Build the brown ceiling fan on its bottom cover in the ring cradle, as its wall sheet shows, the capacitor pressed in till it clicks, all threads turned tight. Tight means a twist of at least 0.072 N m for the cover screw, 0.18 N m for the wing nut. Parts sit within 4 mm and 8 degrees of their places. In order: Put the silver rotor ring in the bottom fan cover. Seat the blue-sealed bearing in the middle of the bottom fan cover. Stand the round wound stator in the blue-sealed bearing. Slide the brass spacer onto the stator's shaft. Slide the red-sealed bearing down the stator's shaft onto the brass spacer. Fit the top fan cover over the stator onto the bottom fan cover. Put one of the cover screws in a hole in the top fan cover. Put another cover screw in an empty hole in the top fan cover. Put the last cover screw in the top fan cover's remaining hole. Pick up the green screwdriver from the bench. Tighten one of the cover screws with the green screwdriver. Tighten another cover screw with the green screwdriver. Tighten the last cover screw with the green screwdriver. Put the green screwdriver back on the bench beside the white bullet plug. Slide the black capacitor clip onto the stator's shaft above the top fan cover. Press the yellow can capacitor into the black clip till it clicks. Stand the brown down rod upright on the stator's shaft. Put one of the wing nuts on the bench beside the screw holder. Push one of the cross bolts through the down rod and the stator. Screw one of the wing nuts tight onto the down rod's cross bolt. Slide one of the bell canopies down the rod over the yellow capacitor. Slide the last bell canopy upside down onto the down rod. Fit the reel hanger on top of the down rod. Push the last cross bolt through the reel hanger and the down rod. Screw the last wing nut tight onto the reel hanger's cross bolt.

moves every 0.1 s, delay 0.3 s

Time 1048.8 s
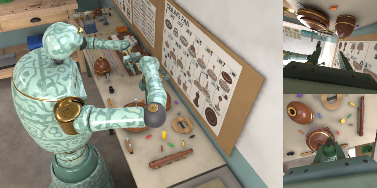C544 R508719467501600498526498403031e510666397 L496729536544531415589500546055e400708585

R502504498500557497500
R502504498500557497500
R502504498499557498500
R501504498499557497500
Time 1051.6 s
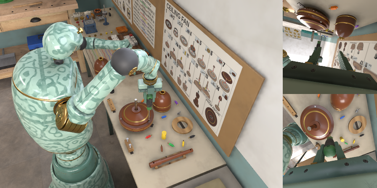C544 R508719467500600500599500511031e485620415 L496729536544531415589500546055e400708585

R498498500499458500500e528524474
R500499500499448502500e530530473
R501500500499446502500
R500500501499446502500e524533481
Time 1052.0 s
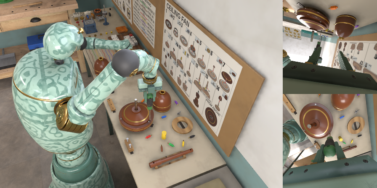C544 R509717466502600498597499523031e487621412 L496729536543531415589500546055e400708585

R499500501499446502500 L499499500
R500500500499447502500
R500500500499446502500
R499499501499446502500
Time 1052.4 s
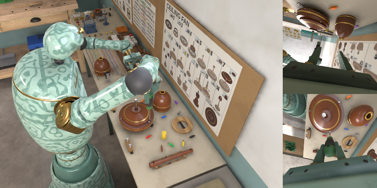C544 R509717466502600498554501584031e498633402 L496729536543531415589500546055e400708585

R500499501499446502500
R500500500499446502500
R499500500499446502500
R499500501499446502500
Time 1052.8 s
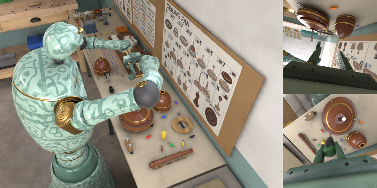C544 R509717466502600498470503595031e504645398 L496729536543531415589500546055e400708585

R499500501498446502500
R499500501498446502500
R499500500499446501500
R499500500499446501500
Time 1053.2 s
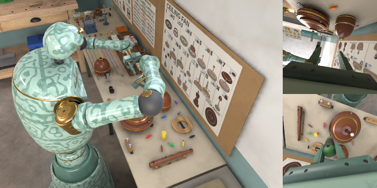C544 R509717466502600498416503554031e506652396 L496729536543531415589500546055e400708585

R499499500499445502500
R499499501499446502500
R499500500499446502500
R498500500499446501500
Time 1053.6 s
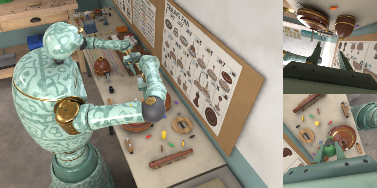C544 R509717466502600498405502470031e509661396 L496729536543531415589500546055e400708585

R498499500499446502500
R499499500499446502500
R500500500499446501500
R499500500499446501500
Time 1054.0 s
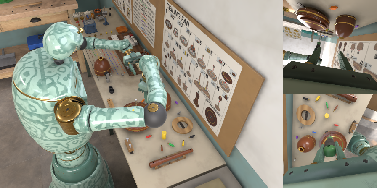C544 R509717466502600498445499416031e510667396 L496729536543531415589500546055e400708585

R498499500499445501500
R499499500499445502500
R499500500499446502500
R500500499499446502500
